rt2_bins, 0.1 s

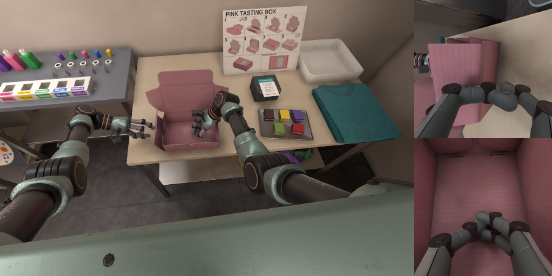R 564 -13 17, 4 53 -85, 100 -6 1, 0, tips 0 -3 142, 12 -2 144, -12 -3 138. L 553 179 73, -6 -85 -52, 3 52 -86, 13, tips 0 33 141, 12 22 97, -12 -16 146. Base. Camera 113 -8 747, 49 -6 -87, -13 -99 0

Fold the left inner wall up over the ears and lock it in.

0 128 128 128 128 128 128 255 128 128 128 128 128 128 128 128 128 128 123 132 127 128 128 228 128 128 128 128 128 128 128 127 129 128 128 128
